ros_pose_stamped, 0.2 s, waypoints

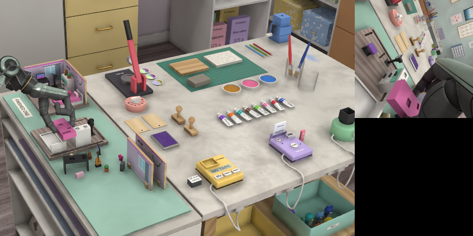R 466 129 889, 18 -48 -86, 97 23 8, 26, tips 19 25 148, 20 86 150, 8 54 76, -13 52 68. Camera 251 -1519 1951, 30 79 -53, 95 -32 5
pose: {position: {x: 0.4660, y: 0.1287, z: 0.8890}, orientation: {x: 0.608, y: 0.748, z: -0.133, w: 0.231}}
gripper: {position: 0.0264}
thumb: {thumb_x: 0.0195, thumb_y: 0.0247, thumb_z: 0.1484}
index: {index_x: 0.0199, index_y: 0.0864, index_z: 0.1500}
middle: {middle_x: 0.0081, middle_y: 0.0540, middle_z: 0.0758}
ring: {ring_x: -0.0135, ring_y: 0.0516, ring_z: 0.0678}

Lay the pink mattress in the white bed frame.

pose: {position: {x: 0.4404, y: 0.1748, z: 0.8808}, orientation: {x: 0.608, y: 0.749, z: -0.134, w: 0.226}}
gripper: {position: 0.0110}
thumb: {thumb_x: 0.0198, thumb_y: 0.0322, thumb_z: 0.1473}
index: {index_x: 0.0203, index_y: 0.0804, index_z: 0.1492}
middle: {middle_x: 0.0081, middle_y: 0.0532, middle_z: 0.0764}
ring: {ring_x: -0.0134, ring_y: 0.0508, ring_z: 0.0683}
